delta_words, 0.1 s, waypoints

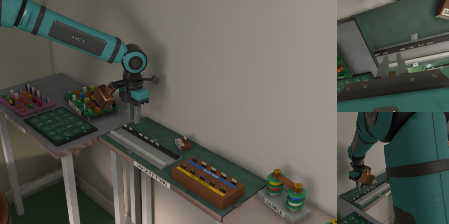R -115 693 1284, -1 100 -1, 68 0 -73, 22. Base. Camera 764, 0 46 89, 100 -1 0

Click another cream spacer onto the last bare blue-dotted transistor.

R left 17 down 16 away 18 tipaway 0 B500500500
